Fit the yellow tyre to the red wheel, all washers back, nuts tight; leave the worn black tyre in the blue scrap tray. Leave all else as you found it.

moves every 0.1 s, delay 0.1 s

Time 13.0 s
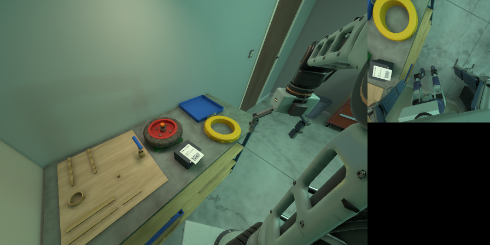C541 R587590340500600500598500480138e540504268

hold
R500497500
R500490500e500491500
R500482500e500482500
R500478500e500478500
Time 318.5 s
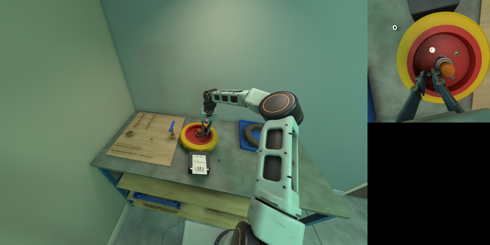C541 R539652405500600500400500510018e572553328

R500500500500555500500
R500500500500555500500
R500500500500555500500
R500500500500556500500
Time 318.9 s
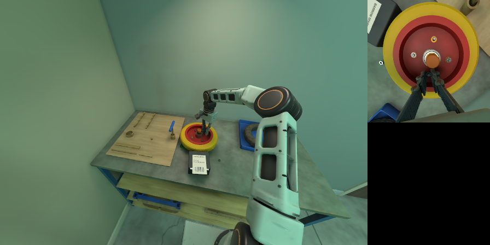C541 R539652405500600500438500579014e567549328

R500500500500556500500
R500500500500555500500
R500500500500556500500e489494499
R500500500501555500500
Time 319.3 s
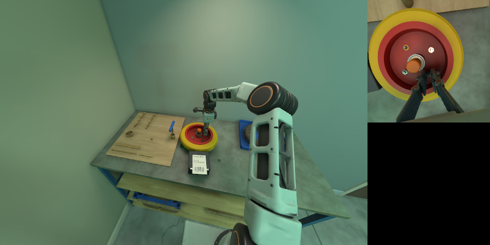C541 R538652405500600500517500599013e561546328

R500500500501555500500
R500500500500555500500
R500500499500555500500
R500500499500555500500
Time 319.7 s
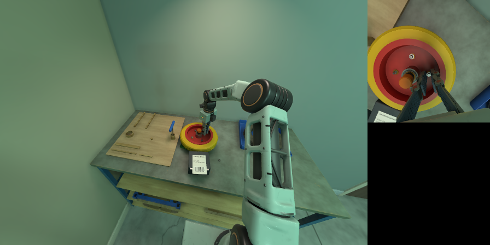C541 R539652405500600500584500554013e555543328

R500500499500555501500
R500500499500556501500
R500500499500556500500
R500500499500556500500
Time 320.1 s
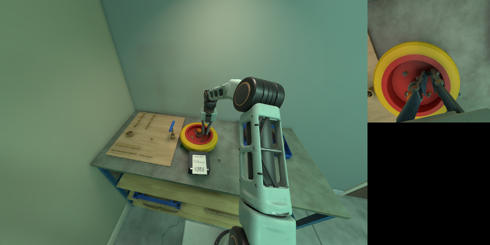C541 R539652405500600500597500475013e548541328

R500500499500555501500
R500500499500555501500e489498499
R499500499501555500500
R499500500501556500500
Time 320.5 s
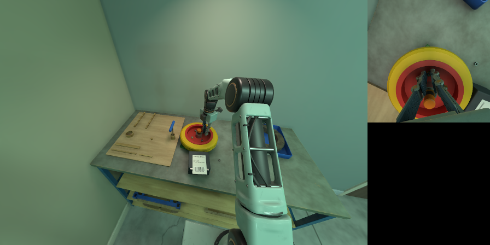C541 R539652405500600500547500411013e542540328

R499500500500555500500
R499500500500554501500
R499500500501555501500
R499500500500555500500
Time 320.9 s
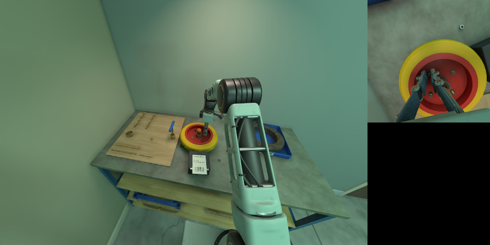C541 R539652405500600500466500406013e535540328

R499500500500556500500
R499500500500555500500
R500500500500551500510
R500500500500532500505e495501500
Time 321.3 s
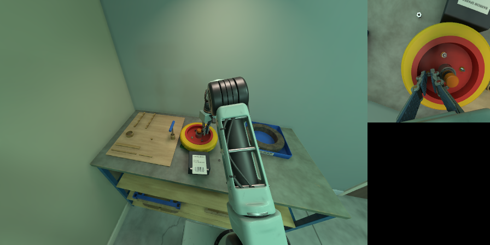C541 R539652405500600500407500462013e528541328

hold
R501500500
hold
hold
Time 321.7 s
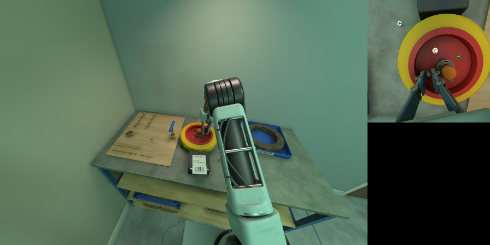C541 R538652405500600500401500490018e527542328

R500485500500491500500
R501470499500479500500
R504464492500464500500
R508470483500453500500
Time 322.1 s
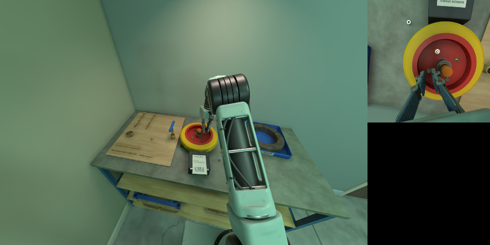C541 R539644404500600500405500468018e528539326

R514483470500449499500
R519494459500448499500
R520499453499447500500
R521500453499446500500
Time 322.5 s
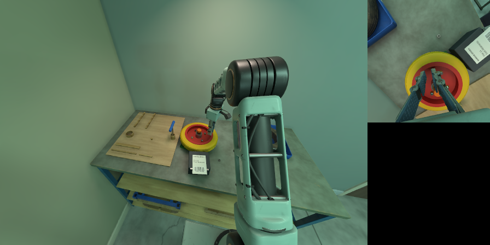C541 R545638390500600501454501411018e535526315

R519504456499447500500
R517508460499448499500
R515514465499447499500
R513520471499446499500
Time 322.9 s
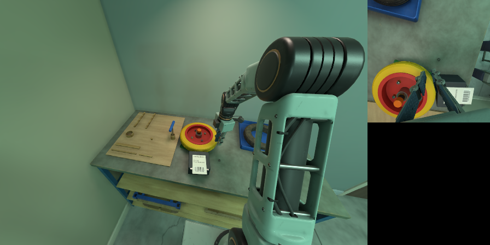C541 R553640372500600501530501405018e544517303

R510527479499447499500
R507533485499449500500
R504537491499452500500
R502535496499459500500e520516517
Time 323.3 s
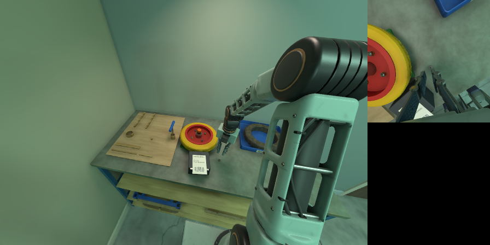C541 R557653363500600501589500453018e552517302

R500522499500475499500
R500507500500491500500
R499500500500498500500
hold
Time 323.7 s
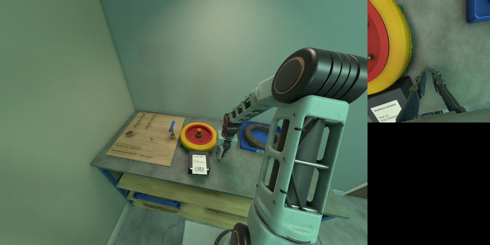C541 R557660362500600500599500483018e557522307

hold
hold
hold
R501510499500500500503
R502520498
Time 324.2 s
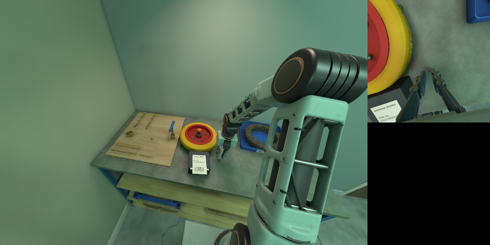C541 R557661362500600500599500483018e557522307

R501521498
R500514499
R500508499
hold
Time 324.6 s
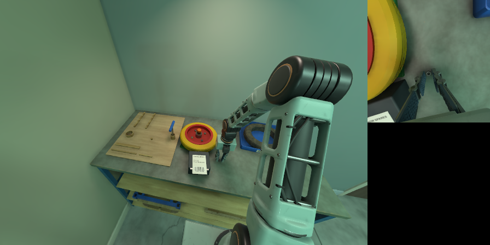C541 R557668362500600500599500483021e558526312

hold
R500501500500500500490
R500501500500500500490
R500501500500500500490
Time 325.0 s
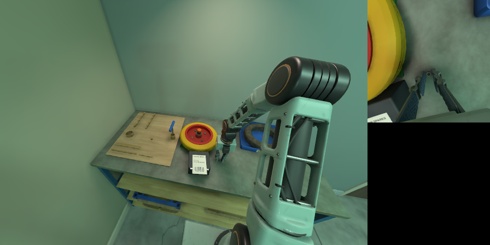C541 R557669362500600500599500483017e558526312

R500500500500500500487
hold
hold
hold
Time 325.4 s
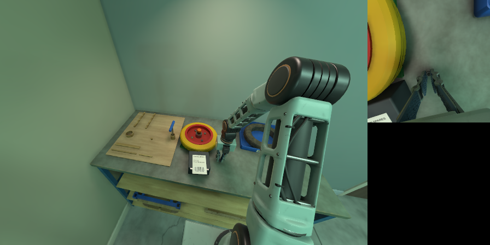C541 R557669362500600500599500483012e558526312

hold
hold
hold
R500486500500491500500
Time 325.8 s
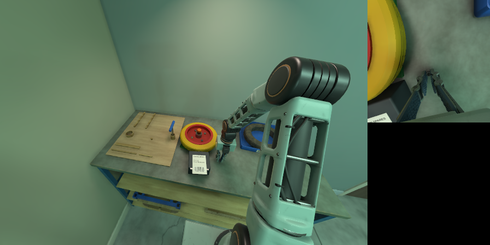C541 R557669362500600500599500483012e558526312

R500471500500480500500
R500460500500466500500
R500456500500454500500
R499456501500449500500
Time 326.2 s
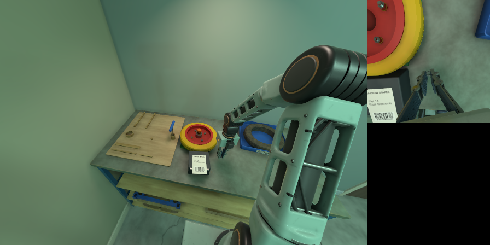C541 R557656362500600501598500521012e560521305

R497459502500450500500
R493464506499449499500
R488470510499449499500
R482477514499449500500
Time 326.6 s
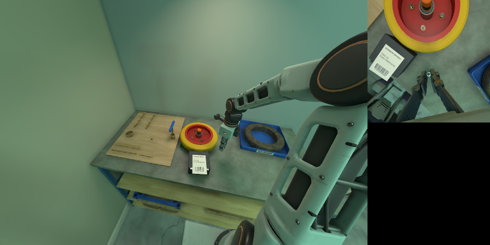C541 R555639363500600500555499583012e562515294

R478484518500450500500
R473491523500450500500
R468495526500449500500
R464499528500448500500e509521528
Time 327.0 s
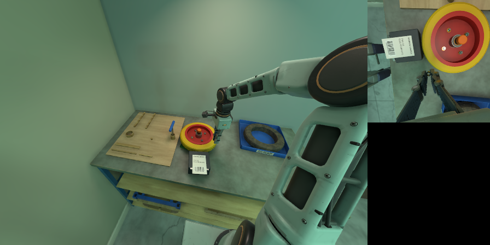C541 R545632372500600500483500599012e565518297

R464500529501449500500e507524530
R463500529501448500500
R463500529500448500500
R463501529500448500500
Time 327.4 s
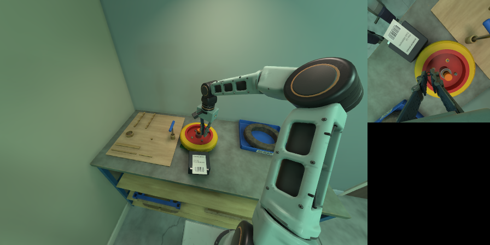C541 R529632384500600500419500558012e567528310

R466503528501450500500
R474509521501453500500
R482515514501457500500
R492513507501473501500
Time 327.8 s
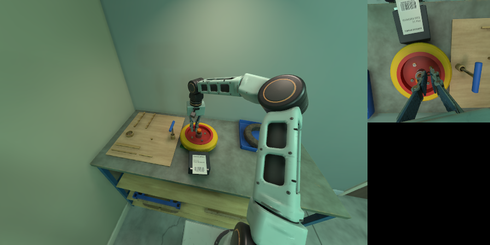C541 R517634395501600500401501489012e564540323

R498506502501490501500
R500501499500498500500
hold
R500500500500500500500
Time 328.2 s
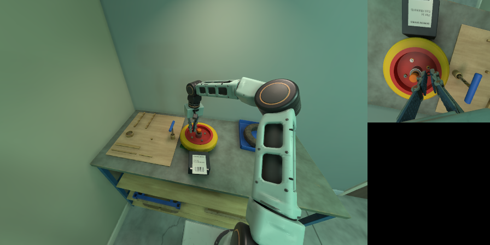C541 R515637396500600500404500473012e564544326

hold
hold
hold
R500511501
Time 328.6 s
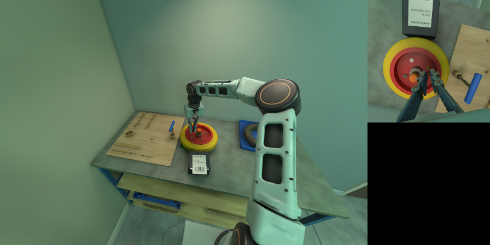C541 R515637396500600500404500473012e564544326

R501521501
R501525501
R500522501
R500516500
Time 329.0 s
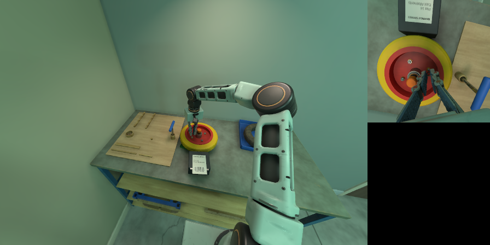C541 R515645396500600500404500473012e564547328

R500511500
R500509500
R500509500e502506503
R500506500e503505502
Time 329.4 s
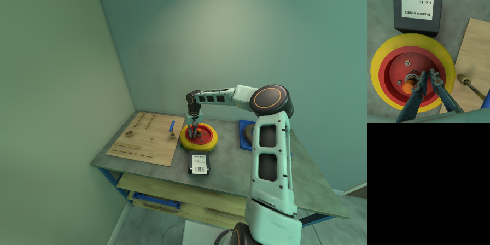C541 R515650396500600500404500473012e564549329

hold
hold
R500501500500522500500
R501501500500544500500
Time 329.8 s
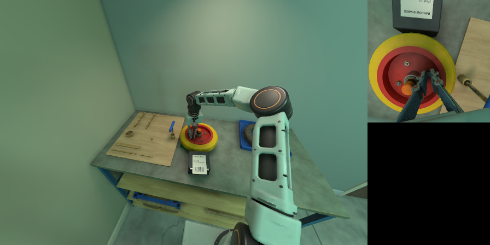C541 R515651396500600500403500476012e565551330

R501501500500552500500
R501501500500552500500
R500501500500553500500
R500501500500553500500
